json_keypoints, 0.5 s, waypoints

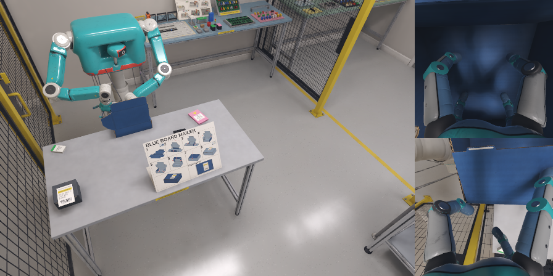R 341 -159 954, -13 -14 -98, 67 -75 2, 46, tips 0 -30 111, 98 0 107, 0 30 111, -96 0 108. L 394 9 865, -1 0 -100, 74 67 -1, 99, tips 0 56 123, 56 0 123, 0 -56 123, -57 0 123. Base. Camera 1775 -200 2185, -59 33 -74, 44 90 5
{"right": {"points": [357.0, -142.5, 1071.9, 318.9, -134.6, 953.6, 363.2, -184.1, 954.7], "thumb": [0.0, -30.2, 111.4], "index": [98.0, 0.0, 106.9], "middle": [0.0, 29.6, 111.2], "ring": [-96.2, 0.0, 108.2]}, "left": {"points": [394.5, 9.6, 984.6, 437.6, 48.8, 864.1, 349.6, -30.6, 865.1], "thumb": [0.0, 56.4, 123.1], "index": [56.4, 0.0, 123.2], "middle": [0.0, -55.5, 123.4], "ring": [-57.4, 0.0, 122.9]}, "base": [0.0, 0.0, 0.000]}

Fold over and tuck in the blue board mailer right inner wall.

{"right": {"points": [384.3, -128.3, 1043.0, 329.1, -128.1, 931.4, 366.0, -183.1, 932.7], "thumb": [0.0, -29.8, 111.3], "index": [97.6, 0.0, 107.3], "middle": [0.0, 29.9, 111.3]}, "left": {"points": [391.9, 11.2, 974.3, 435.9, 51.4, 854.1, 346.0, -28.5, 854.6], "thumb": [0.0, 56.0, 123.5], "index": [52.2, 0.0, 124.6], "middle": [0.0, -57.0, 123.4], "ring": [-47.4, 0.0, 123.9]}, "base": [-0.2, 0.0, 0.001]}
